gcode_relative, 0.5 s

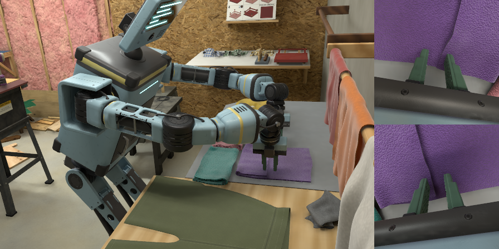R 637 -70 873, 0 22 -98, 100 4 1, 25. L 632 129 872, 1 -23 -97, -100 -4 0, 27. Base. Camera 760 -1219 1512, -32 87 -38, 94 32 -7

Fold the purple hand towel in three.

T1 G91 G1 X31.1 Y2.7 Z12.7 A5.0 B-2.6 C-6.3 S29.3
T2 G91 G1 X32.0 Y1.3 Z12.1 A-4.1 B-3.0 C6.3 S31.5
